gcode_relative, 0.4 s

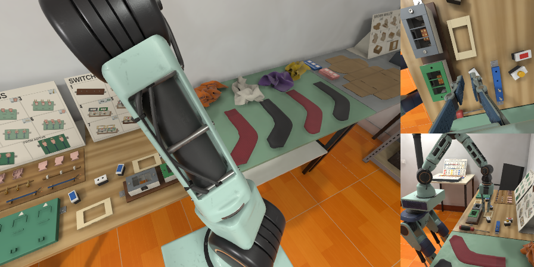R 464 63 93, 0 0 -100, 100 7 0, 19. Base. Camera -8 105 687, 60 -25 -76, -38 -93 0

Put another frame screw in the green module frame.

G91 G1 X44.4 Y-41.3 Z-0.2 A-0.5 B0.1 C48.2 S18.6
